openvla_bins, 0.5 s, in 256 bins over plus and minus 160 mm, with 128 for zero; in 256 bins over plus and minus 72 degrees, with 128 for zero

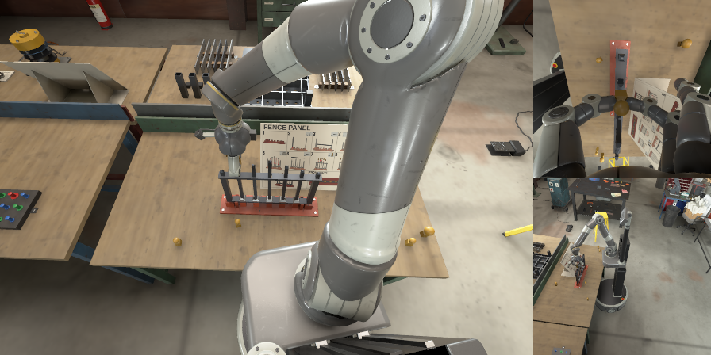R -93 -50 781, 0 50 87, 3 -87 50, 12, tips 0 -21 158, 30 94 177, 0 15 160, -30 106 171. Base. Head -10 58. Camera 957, 0 -53 -85

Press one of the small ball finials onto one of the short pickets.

125 133 136 129 128 129 0 128 128 128 128 128 128 128 128 128 128 128 128 128 128 128 128 128
